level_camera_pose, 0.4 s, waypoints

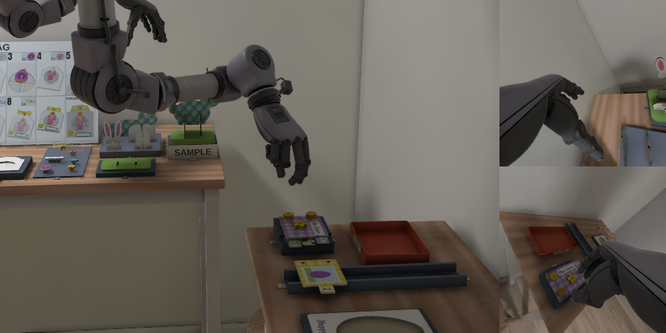R 76 480 1433, 0 100 0, 58 0 -82, 32, tips 15 24 125, 23 70 126, 5 70 125, -11 40 67, -27 38 60. L -286 327 2130, 0 100 0, -73 0 -68, 96, tips 15 12 123, 26 -105 124, 5 -106 125, -16 -106 122, -40 -102 103. Base. Camera 609, 0 31 95, 100 0 0
R519620608500600500558500418032t500500500i500500500m500500500r500500500l500500500 L428582782500600500427500432096t500500500i500500500m500500500r500500500l500500500 B500500500

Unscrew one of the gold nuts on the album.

R518633609500600500545500411032m500499500r500501499 L428582783
